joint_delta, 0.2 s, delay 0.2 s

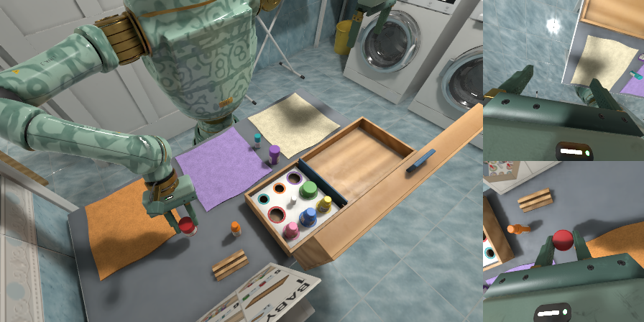R joints 116 64 -126 119 -139 69 -124, 504 -332 890, 41 -7 -91, -17 -98 -1, 35. L joints 5 133 1 118 151 -80 45, 386 386 1072, 0 0 -100, 0 -100 0, 110. Torso joints 284. Base. Camera 771 -288 1422, -52 27 -81, 56 83 -8

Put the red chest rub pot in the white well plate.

R519416541486546543499490 B500500500
